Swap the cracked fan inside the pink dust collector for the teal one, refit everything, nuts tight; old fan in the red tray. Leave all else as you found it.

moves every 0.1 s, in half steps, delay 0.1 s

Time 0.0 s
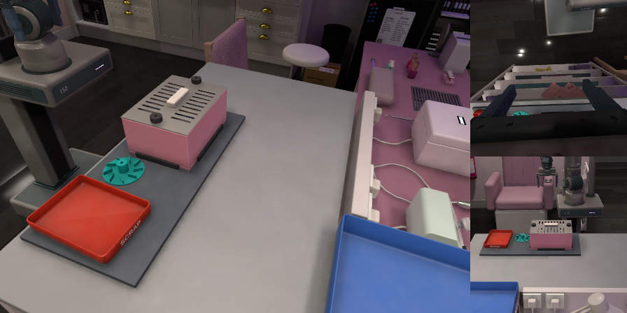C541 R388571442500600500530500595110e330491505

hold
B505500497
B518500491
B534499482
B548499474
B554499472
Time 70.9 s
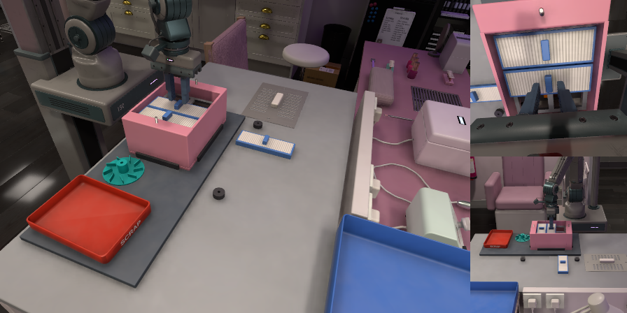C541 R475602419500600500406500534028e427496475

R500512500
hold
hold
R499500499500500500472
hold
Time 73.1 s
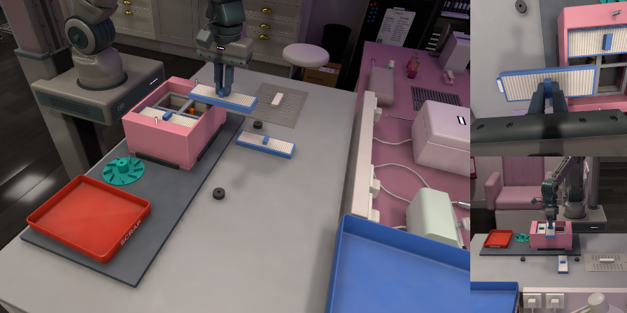C541 R506589407499600500406499534011e447507468

R562542476
R545572482e548550479
R542594485e549554480
R539606485e548558479
R535606486e542560476
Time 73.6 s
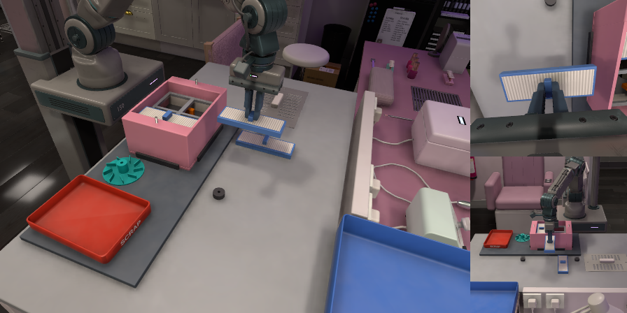C541 R522603401499600500406499534011e462522460

R521598490e534550482
R510586496
R503560500
R500538500
R500516500
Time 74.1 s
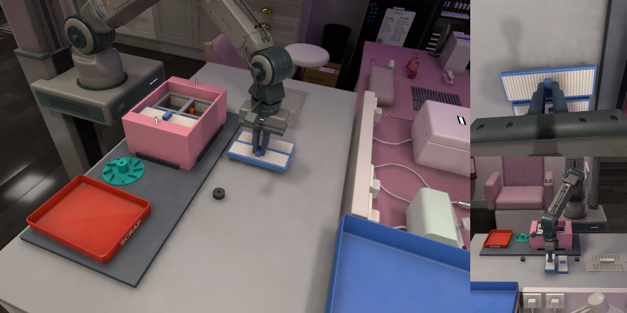C541 R527626399499600500406499534011e470534456

hold
hold
R499504501500500500517
hold
R500502500
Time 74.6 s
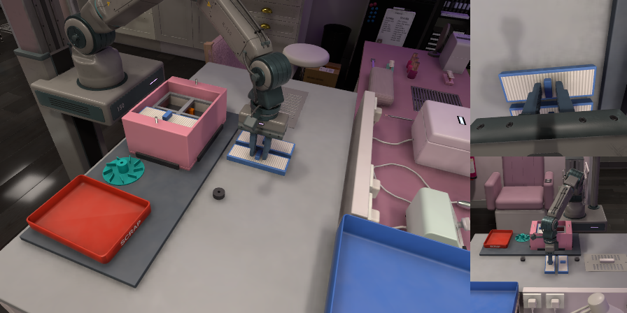C541 R527629399500600500406500534028e470534456

hold
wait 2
R499476499
R494452500
R476432502
R456426505
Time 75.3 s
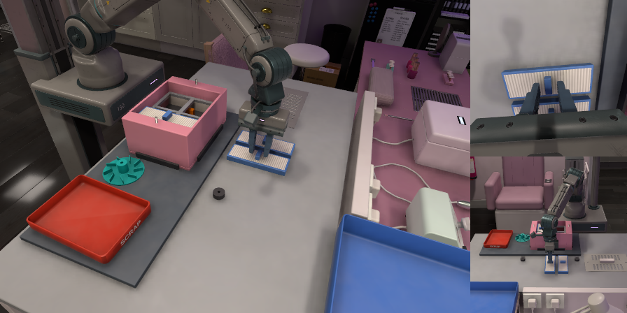C541 R527624399500600500406500534028e469532456

R438422507
R428420509e444432530
R422422509e440434531
R421424510e437438528
R420438509e437444526
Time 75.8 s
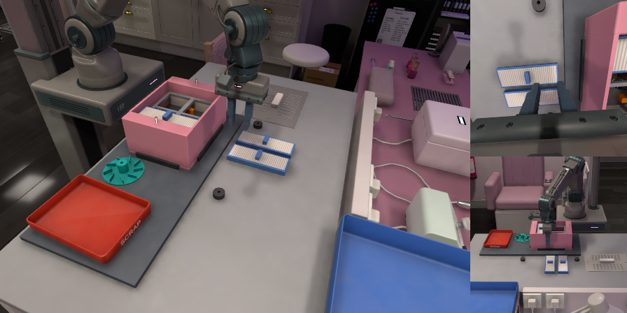C541 R509602401500600500406500534028e453512464

R415456511e437452523
R407478511e435456521
R396492511e433458521
R393498511e434462520
R400500512
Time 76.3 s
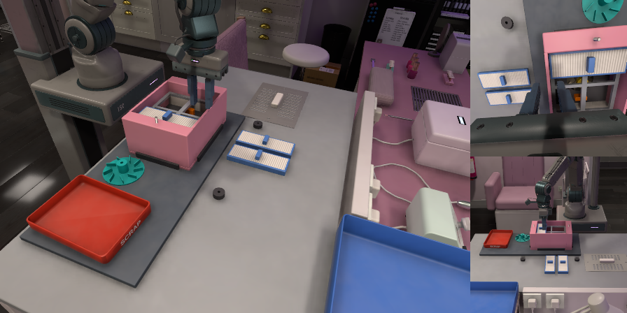C541 R488594403500600500406500534028e439502468

R421504510
R445508506
R473508502
hold
R500500500
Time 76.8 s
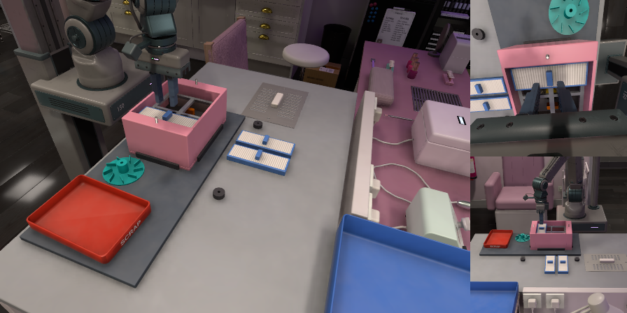C541 R470595405500600500406500534028e427497471

hold
R500502500
R500516500
R500532503
R501538501
R500534500
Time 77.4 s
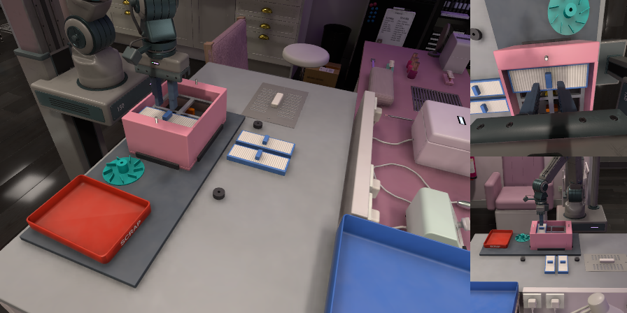C541 R470599405500600500406500534028e429498471

R499528499
R497522500
R500512500
hold
hold
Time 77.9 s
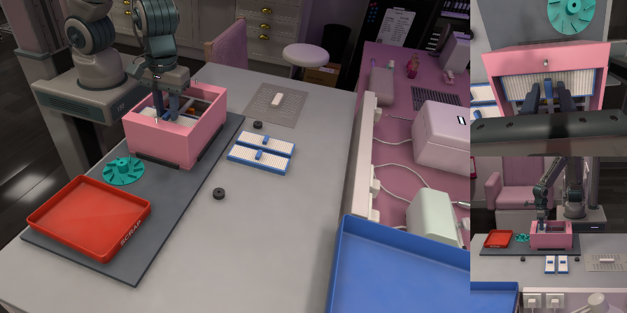C541 R469605405500600500406500534028e432499469

R500500500500502500472
hold
hold
hold
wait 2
R500476500
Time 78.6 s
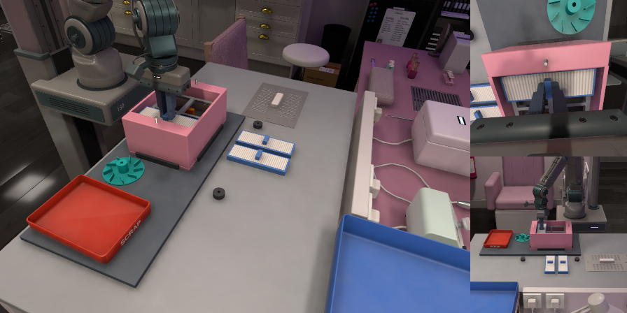C541 R470605405500600500406500535011e432499469

R500452500
R500432500
R506430497
R524446490
R545466479
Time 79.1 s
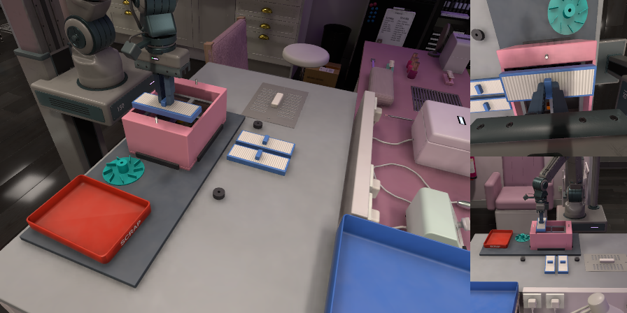C541 R470591405500600500406500535011e427497472

R573488467
R592496458e577540468
R604502455e584550464
R608502454e581556458
R604502452e572562453
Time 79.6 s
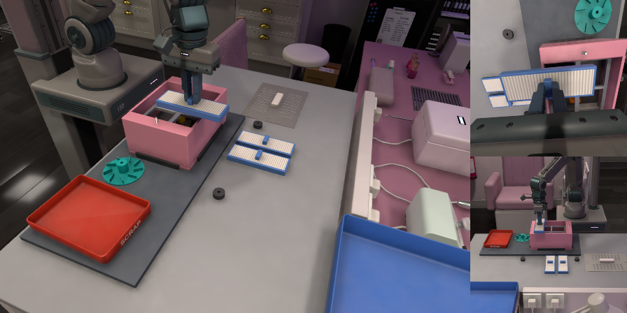C541 R492589396499600500406499535011e445508463

R598504455e567566453
R580520466
R560542474
R546572480500500497500
R541594481
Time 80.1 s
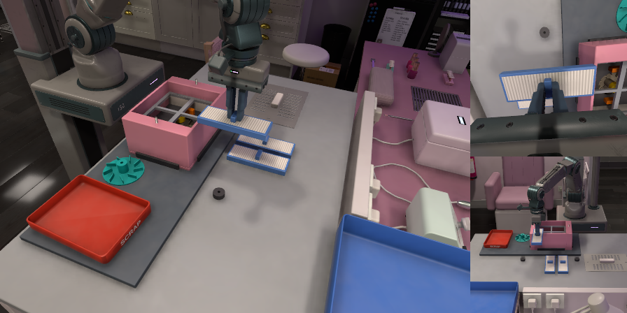C541 R512593387499600500406499535011e457521454

R538606481
R536606485
R522598491e532554484
R510586496
R501560499
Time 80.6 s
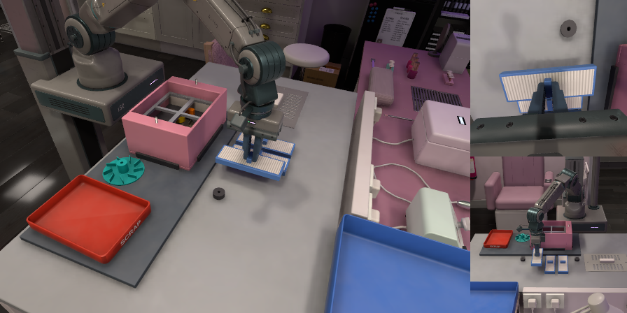C541 R521619383500600501406500535011e467536447

R500536500
R499516501
hold
hold
hold
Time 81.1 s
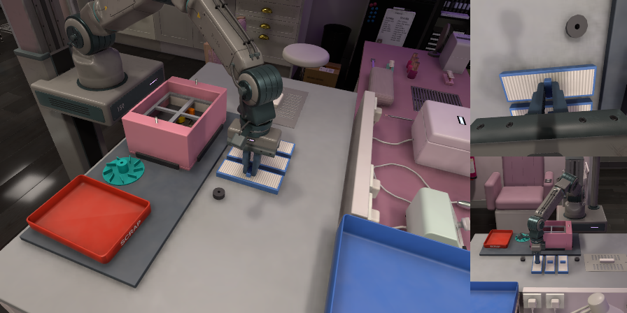C541 R521628383500600500406500535011e468539446

R500504500500500500517
hold
hold
hold
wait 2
R497476500
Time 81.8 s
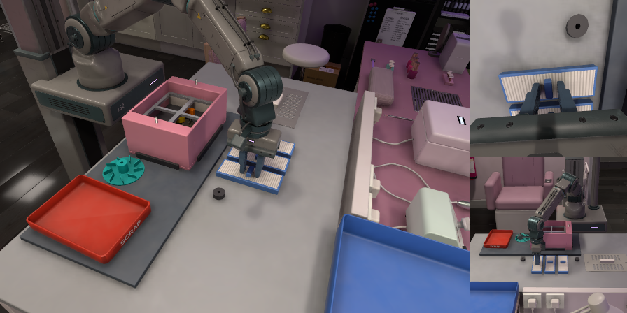C541 R521629383500600500406500535028e469539446

R494450503
R479430513
R462426525
R447420535
R439420541e453420549
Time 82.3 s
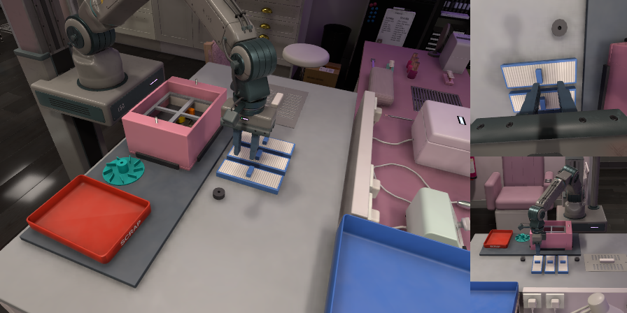C541 R516614386500600500406500535028e464530450

R436420544e448424552
R433424544e442428550
R429438546e439436547
R426458548
R419480553
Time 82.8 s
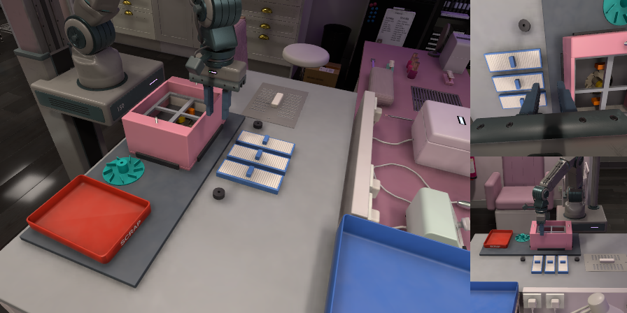C541 R498596398501600500406501535028e449510463

R412492557
R411498559
R416502556
R437516543
R458528526
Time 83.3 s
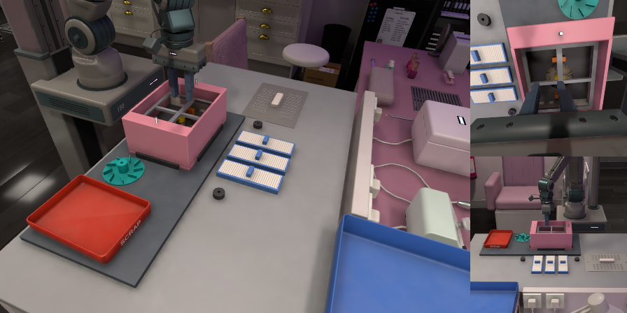C541 R477595412501600500406501535028e429498474

R480540512
R493542504
R499528501
hold
R500500500
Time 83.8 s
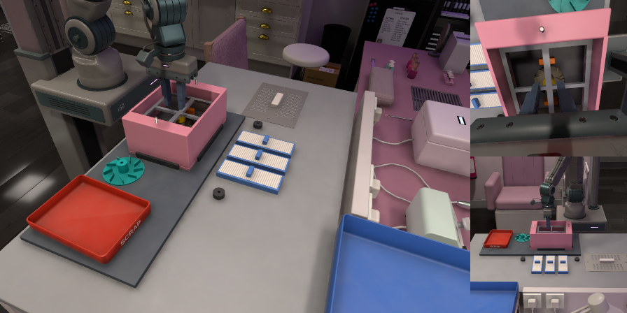C541 R473603414500600500406500535028e428497474

hold
R501504499
R500516500
R500528500
R500532500
